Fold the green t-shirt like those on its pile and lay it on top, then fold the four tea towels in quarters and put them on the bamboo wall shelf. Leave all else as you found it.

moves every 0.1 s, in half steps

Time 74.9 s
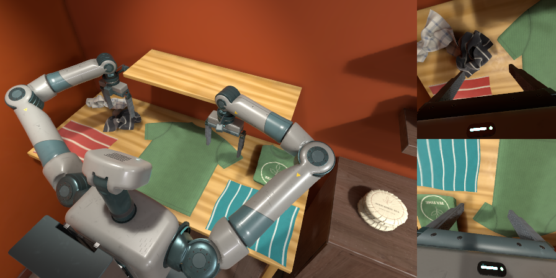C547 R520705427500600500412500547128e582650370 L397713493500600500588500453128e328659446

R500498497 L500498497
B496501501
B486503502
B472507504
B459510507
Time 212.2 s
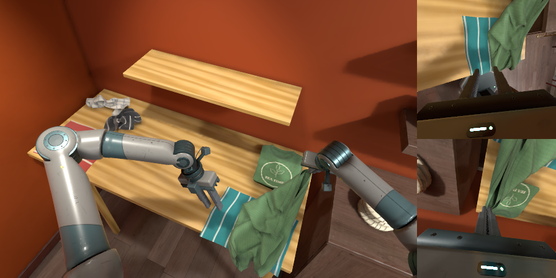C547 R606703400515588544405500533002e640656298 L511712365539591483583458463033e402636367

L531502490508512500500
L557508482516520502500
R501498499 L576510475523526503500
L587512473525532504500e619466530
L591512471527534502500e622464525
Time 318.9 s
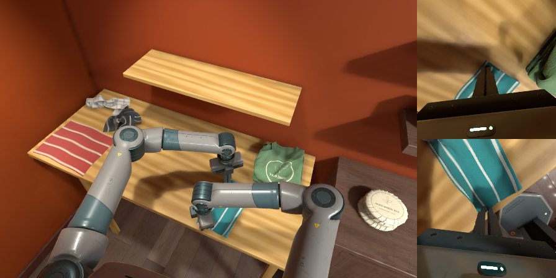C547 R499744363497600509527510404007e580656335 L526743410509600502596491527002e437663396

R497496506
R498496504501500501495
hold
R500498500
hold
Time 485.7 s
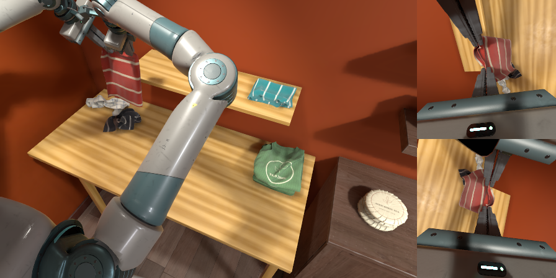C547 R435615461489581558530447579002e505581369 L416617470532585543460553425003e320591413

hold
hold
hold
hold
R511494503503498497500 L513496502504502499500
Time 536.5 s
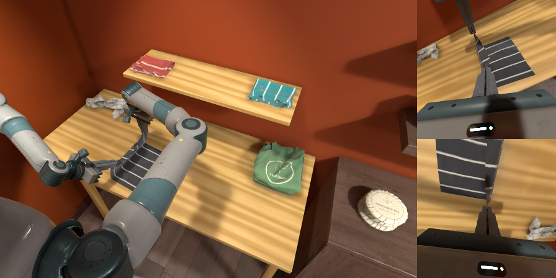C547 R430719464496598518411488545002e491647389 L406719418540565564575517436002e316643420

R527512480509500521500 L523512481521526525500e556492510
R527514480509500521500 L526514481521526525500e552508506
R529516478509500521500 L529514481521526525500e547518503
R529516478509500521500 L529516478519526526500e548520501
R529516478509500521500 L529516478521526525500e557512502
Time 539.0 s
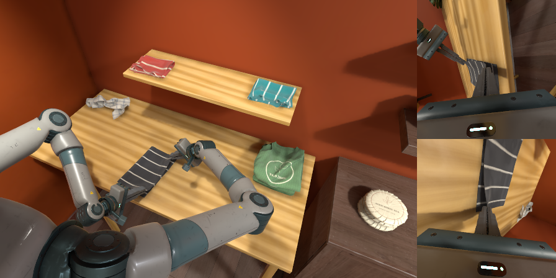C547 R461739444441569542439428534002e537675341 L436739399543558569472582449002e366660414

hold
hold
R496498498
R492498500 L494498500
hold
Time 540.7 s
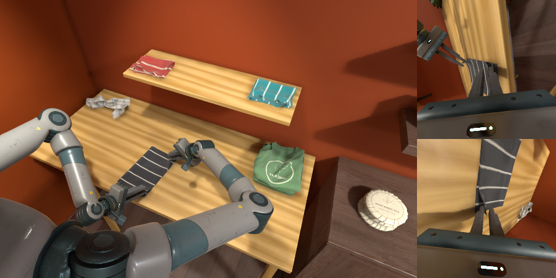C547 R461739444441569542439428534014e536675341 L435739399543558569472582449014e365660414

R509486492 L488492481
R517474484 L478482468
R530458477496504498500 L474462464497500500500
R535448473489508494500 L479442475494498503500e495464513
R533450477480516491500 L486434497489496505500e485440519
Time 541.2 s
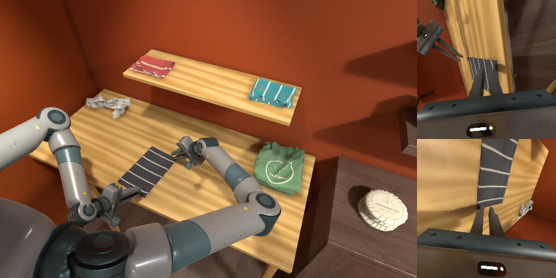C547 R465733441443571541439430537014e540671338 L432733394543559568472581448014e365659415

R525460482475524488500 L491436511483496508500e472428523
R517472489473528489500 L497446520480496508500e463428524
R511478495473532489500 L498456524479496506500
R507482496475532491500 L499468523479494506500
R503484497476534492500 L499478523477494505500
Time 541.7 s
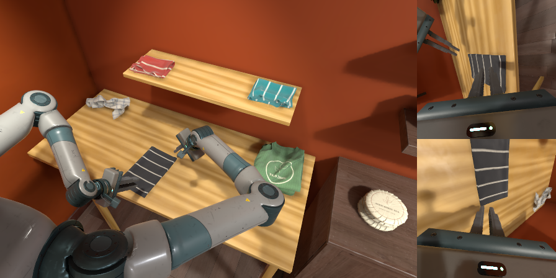C547 R470727439458583537446445563014e542662341 L431722399536571560470570435014e358645419

R497486497478534494500 L499486525477496505500
R497490497477536497500 L499492531476496504500
R493490498479536498500 L497494541476496504500
R493492498479538498500 L496494545474496502500
R490492498482538498500 L497494549476496501500e443464507
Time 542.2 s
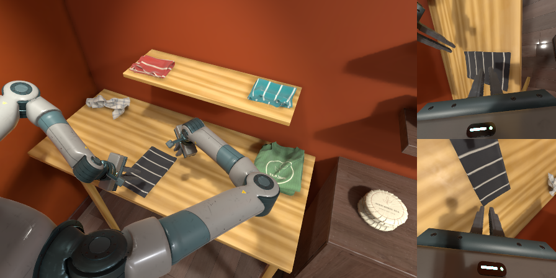C547 R469725439468589533463457582014e539659347 L431721406532581548470557424014e347637422

R490492498482538498500 L497494552476494501500
R490492498483538500500 L497494555477494502500
R490492498483538500500 L497494558476494501500
R490494498482538501500 L497496558476494501500
R489494500482538501500 L497496558477494499500
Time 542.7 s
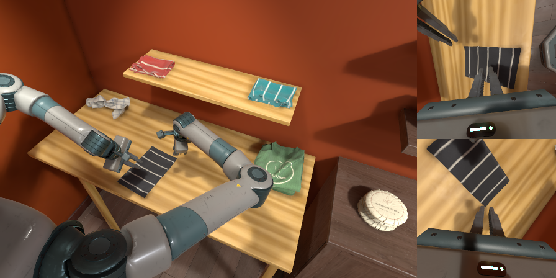C547 R468724439478594527491470595014e535659353 L431720419529590533473541413014e337631423

R490494501484540501500 L498496557479494501500
R489496500484540501500 L501496554479494501500
R492496500486540502500 L503496550479494501500
R492496500486538502500 L501498548480492499500e492498500
R492498500486538502500 L502498545480492499500e497502500
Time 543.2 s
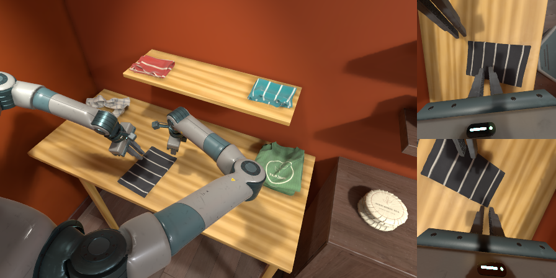C547 R466724439484596522520481596014e531658358 L432720431527594519478526406014e333629423

R490498501486540502500e484498518 L502500545480492499500e503506500
R490500501487540504500e478496526 L503504544480490499500
R491502503486540505500e480504522 L504508545482490501500
R491500503486540505500 L504508545483490500500
R490502501486540505500 L504510545483490500500
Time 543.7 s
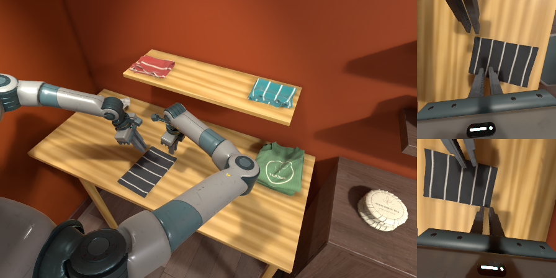C547 R464724440486598516548493587014e527658362 L432722441526596507484512402014e334631423

R490502501487540504500 L506512544483490500500
R489504503487540504500 L507512543484488501500
R489504503489540505500 L507516540484488501500
R490506501489538505500 L507514540484488501500
R493504501490532504500 L506514533486492500500
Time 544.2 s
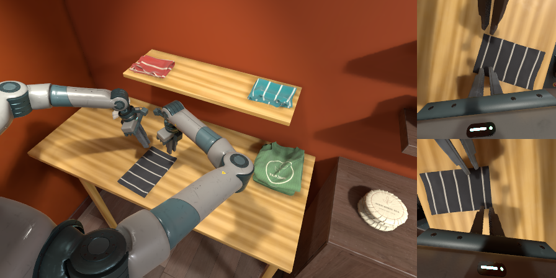C547 R463725441486598511570502571014e523660366 L434725450525597498492500400014e339638422

R493504501491524503500 L505510523489494500500
R494500500496516501500 L501504513
hold
hold
L499498499
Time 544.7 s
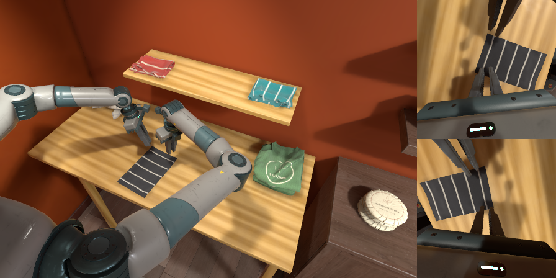C547 R462726441486599509578505563014e522660367 L435726453526596493495495400014e342640422

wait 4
R499498499
hold
hold
R499512501499500499526 L500510506501500499521
R500526506497500497500 L502524514
R500546511495498494500 L506544527502498496500
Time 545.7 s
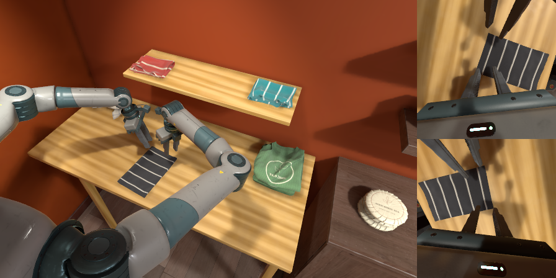C547 R462728442487599508578505563040e521661367 L435728454526596494494495400035e343642422

R498558516493498493500 L509556533500498494500e534544492
R497558514 L506554533e531544490
R497546511496500496500 L505542526502500496500e531536492
R500526506 L502524514
R499510501
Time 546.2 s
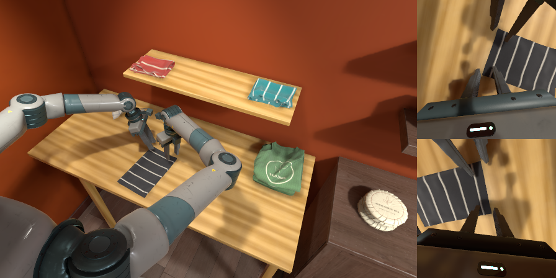C547 R462738445490599504577505563040e515665371 L437738460529596494495495400035e348649420

hold
hold
hold
R499510496 L499512499
R499522496 L500522500
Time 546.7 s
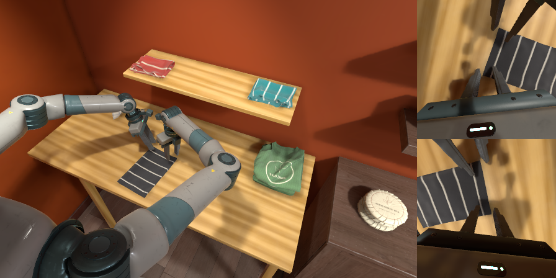C547 R462740445491599504578505563040e515665371 L437740461529596495495496400035e348650420

R499526496 L499526499
R499520499 L500518500
L499510499
hold
hold
hold
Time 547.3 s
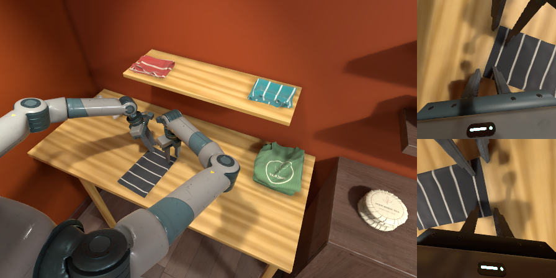C547 R462744445490599504578505563040e514667370 L437743461529596495495496400035e349653419

R499500499
R499502499 L497502497
R499504499
R499504499 L497504497
R499504499
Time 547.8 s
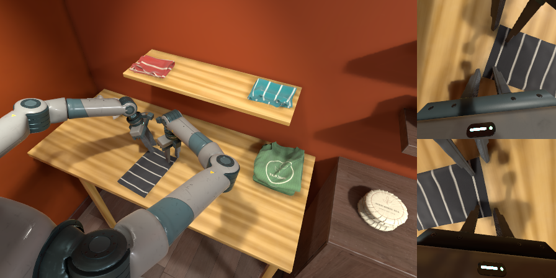C547 R462744445490599504578505563040e514668370 L437744461529596495495496400035e349653419

L499504499
R499506499
hold
hold
hold
hold
R500504497 L499506499
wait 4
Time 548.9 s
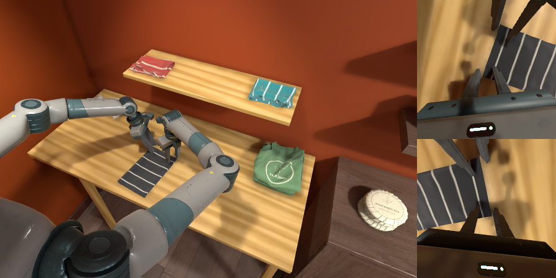C547 R462744445491599504578505563040e514668370 L437744461529595494495496400035e350654419

hold
R499506499 L499504499500500500500
L499504499497500500500
L499504499496500501500
hold
L497506497
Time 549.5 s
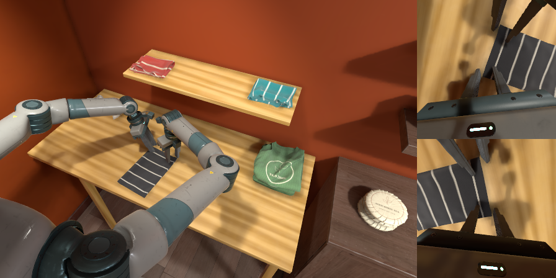C547 R462744445491599504578505563040e514668370 L437744461529596493495494400035e351654419

R500504497
hold
hold
R497504497499500499460 L497506497497500500465
R495504494 L497504491
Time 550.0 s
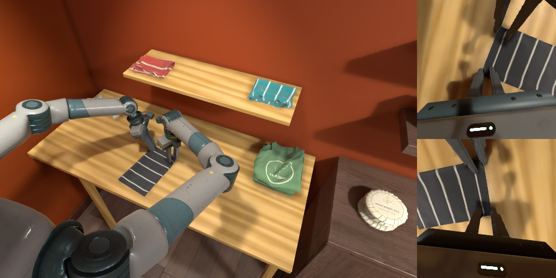C547 R461744445491599504577505563013e514668370 L437744461529595492495493400005e351654419

R490504490 L498504486
R489508486500500500500 L493506487
R486510485499500501500 L496506484499500501500
R488510487 L496506484497500500500
R488506490 L496506487
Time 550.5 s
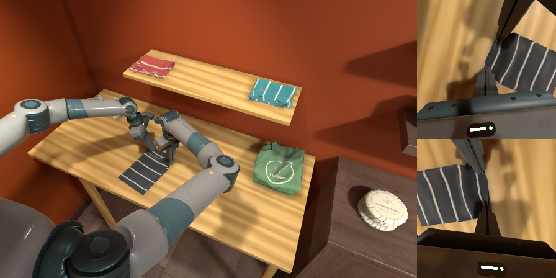C547 R460744443490599504578505563002e514668370 L437744459529595492495493400002e349654419

hold
L497506491
L497506491499500501500
L497506494
hold
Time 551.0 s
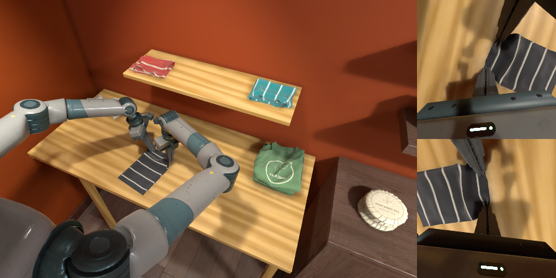C547 R459744443490599504578505563002e514668370 L437744458529595491495492400002e349654419

hold
R496498493 L496498493
R495488491 L495488491
R493472490 L495472489
R492458491 L495458489
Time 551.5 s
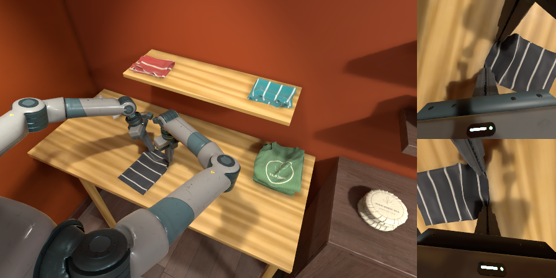C547 R459742442490599503578505563002e514667370 L436741457529595491495492400002e347653420

R492456491 L495456489
R495466491 L495464491
R496480493 L496478496
L499490496
hold
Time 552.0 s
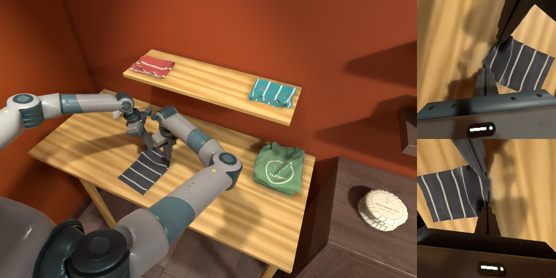C547 R458736441490599503578505563002e516664370 L436736456529595491495492400002e345649421

hold
hold
hold
hold
R492484488503500500500 L492484488503506500500
R485470478507498499500 L485468476508512500500
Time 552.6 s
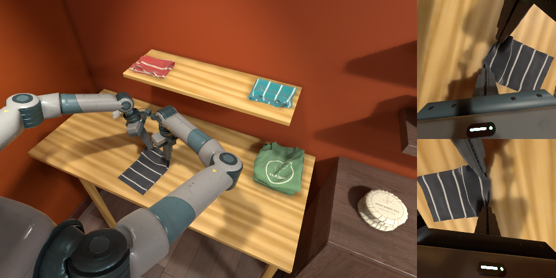C547 R458736440490599504578505563002e516664370 L436736455529595491494492400002e344649421

R477446464511498497500 L476444460513518502500e459454509
R472428453513498496500 L470426448516522502500e447438508
R470414448513494496500 L469412444514526500500e449430507
R473410448513490496500 L471406443513526499500
R479408448510484496500 L475406441510524499500
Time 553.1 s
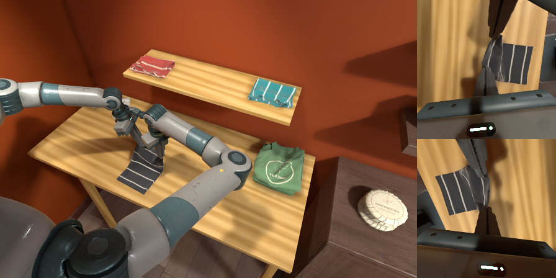C547 R452719430493599514575496566002e522659367 L430718444528596498477504403002e333635422

R486408450507478496500 L480406441507520499500
R493406452502474496500 L489402445506518500500
R497402456502472496500 L494398450504516499500e486440497
R507396466502472496500 L505394462504516499500e496440496
R513392476503472494500 L511392473504516499500e503442494
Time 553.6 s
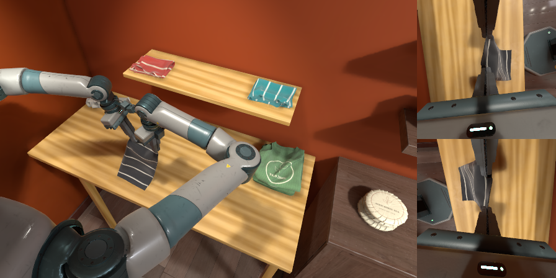C547 R451698421493598517561491579002e527648366 L429697434528596499465509407002e326622422

R519390485503474494500 L519390482506516497500e510442493
R524390491504478493500 L522390488506516497500
R524390494507480493500 L523390489509514497500
R524388496509482492500 L521390491511510497500
R525390501510484493500 L523390495513508496500e516440488
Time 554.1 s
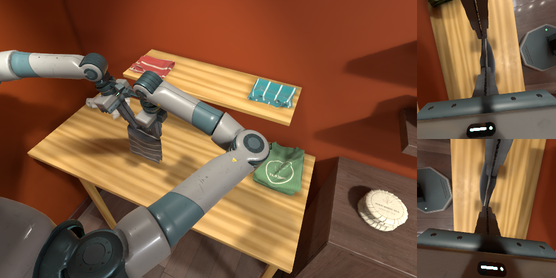C547 R457675420495598521547484587002e530634365 L434674432530595502456515412002e329609420

R527388505512488492500 L524388499514504495500e513438485
R528390512513490490500e507422487 L525390506516502493500e516442485
R528390518516492491500e506412483 L526392513516500493500e517444484
R530392524516492491500e503420483 L529392519516498493500e522446482
R532394528516492491500e500436486 L530392524517498492500e525448482
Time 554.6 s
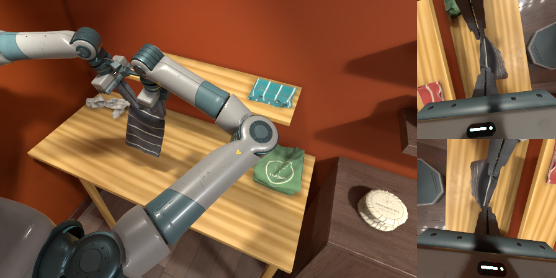C547 R463654423498596529540474588002e531618361 L439653434534594511456526414002e332596416

R533394532516494491500 L532394528519496491500e525452482
R534396536517494492500e498438486 L532396533519498491500e526456481
R534398539519496491500e498432480 L534398536519498491500e530458482
R538398544521496491500e496438482 L537400542521500491500e533462483
R540400548523498489500 L540402548523500489500e536466483
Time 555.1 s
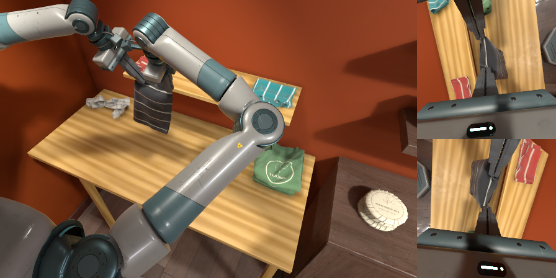C547 R471630433503591542533459585002e531604358 L448629443540588525459541419002e338585412

R541408552523498489500 L541408552524502491500
R535426549520498489500 L534424550520502492500
R527444543516500491500 L527444543516502493500
R515466527510500493500 L515468527511500495500
hold
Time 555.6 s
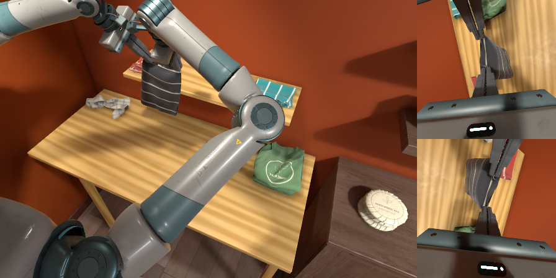C547 R478617442508585552530448580002e530598357 L454616452544583535460552425002e344581409

hold
L496496498
hold
hold
hold
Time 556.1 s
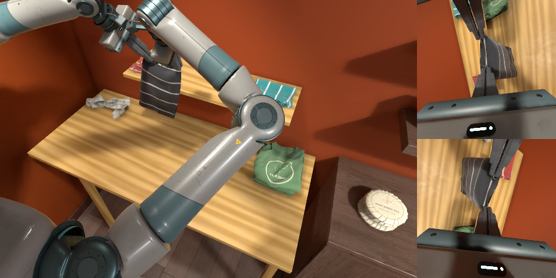C547 R478617442508585553530447580002e530598357 L454615453544582535461553425002e344580409

hold
hold
hold
hold
hold
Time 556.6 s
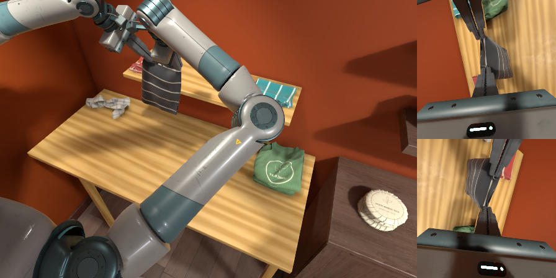C547 R478617442508585553530447580002e530598357 L454616453544583535461553425002e344581409

hold
hold
hold
hold
hold
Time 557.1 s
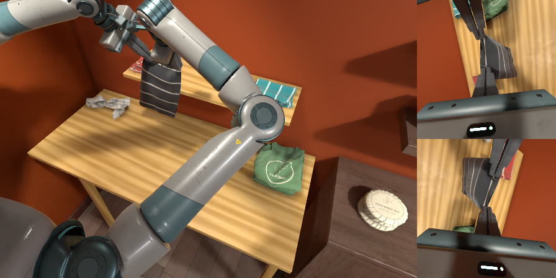C547 R478617442508585553530447580002e530598357 L454616453544583535461553425002e344581409

hold
hold
hold
hold
hold
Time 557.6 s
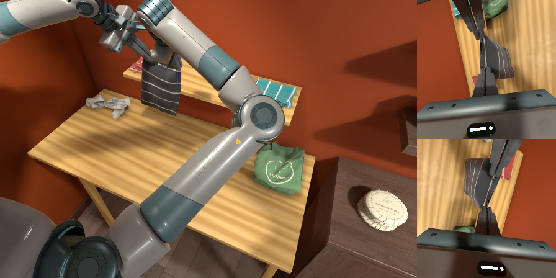C547 R478617442508585553530447580002e530598357 L454616453544583535461553425002e344581409

hold
hold
hold
hold
R500496506501500499500 L500500506
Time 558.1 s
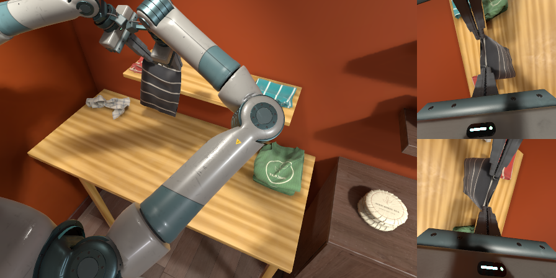C547 R478617442508585553530447580002e530598357 L454616453544583535461553425002e344581409

R505494514504500499500 L507500516504500499500
R512490527506498497500 L513502529506502497500
R517488536507498496500 L519502537509502497500
R521484543509498495500 L523504542510502496500
R521484543510500493500 L521504543510502496500
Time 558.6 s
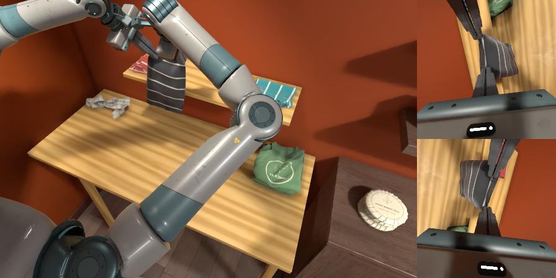C547 R481615448509583556528444578002e529598358 L458616459545581538460556427002e348583410

R517486536509500495500 L516502537509500497500e524512502
R512488527507500496500 L512500527507500499500
R505492514 L507498516504500499500
R501494504
L497496500501500499500
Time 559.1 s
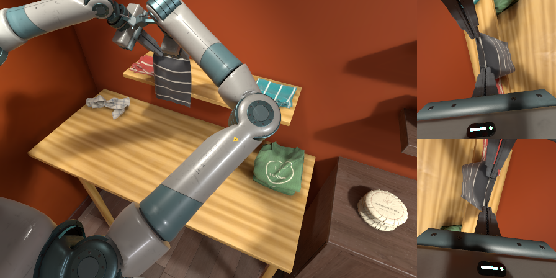C547 R485613454511580559526440576002e528598359 L461617465546579541461560430002e351584410

hold
hold
hold
hold
hold
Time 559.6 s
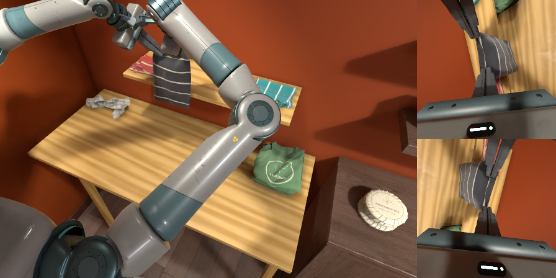C547 R485613454511580559526440576002e528598359 L461617465547578541461560430002e351584410

hold
hold
hold
hold
hold
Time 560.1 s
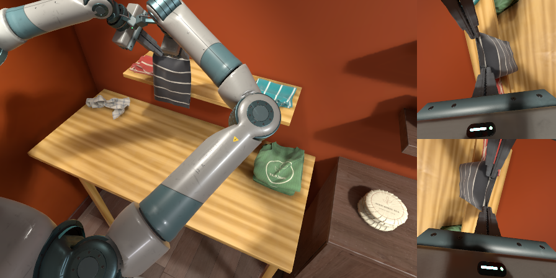C547 R485613454511580559526440576002e528598359 L461617465547578541461560430002e351584410

hold
hold
hold
hold
hold
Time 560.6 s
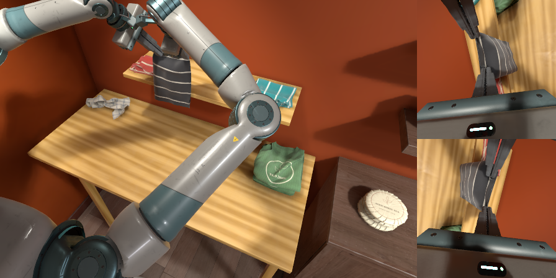C547 R485613454511580559526440576002e528598359 L461617465547578541461560430002e351584410

hold
R508496500504500499500 L508498500503500497500
R520496506506500497500 L521498505506500497500
R535496522510498496500 L533498521510500496500
R540498539511498495500 L540500537513500496500
R541500555513498493500 L540500553514502495500
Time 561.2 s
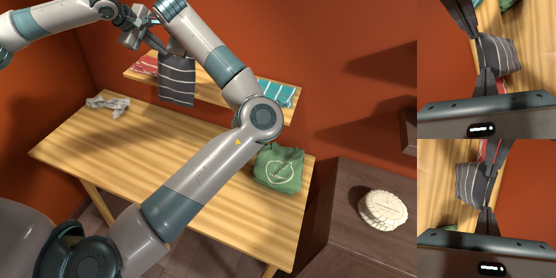C547 R490613457512577563525436573002e530600358 L466617468548576544462564433002e355586410

R535500563512498492500 L535502560514502495500
R529500566512498492500 L528500564514502495500e547526500
R526500566513498490500 L527502563514500495500e550526497
R528504564514500492500 L527504563513500493500e552528497
R529506563514500495500 L528506562513500493500
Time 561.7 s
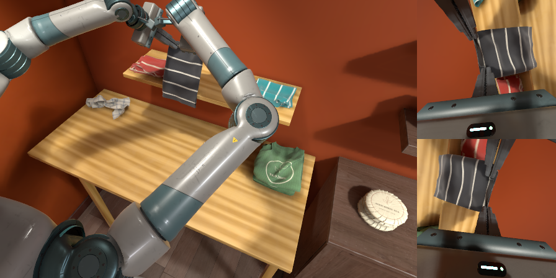C547 R496614471515572568521430569002e528603361 L473618481550571550463570439002e365591410

R529510563513500496500 L528508564511500495500
R527510563511500495500 L527510563511500495500
R521510554509500495500 L521510554510498496500
R514504541507500496500 L514508539507498496500
R506500521 L506502521506500497500
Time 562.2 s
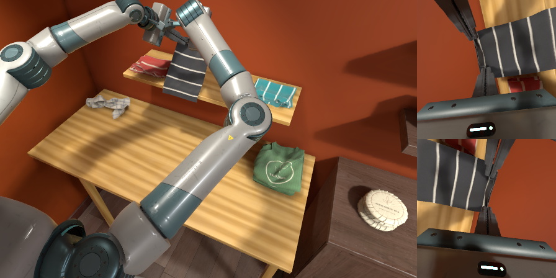C547 R503617485517566574518424563002e525606365 L479621495553565555465575444002e377597408

R501498507
hold
hold
hold
hold
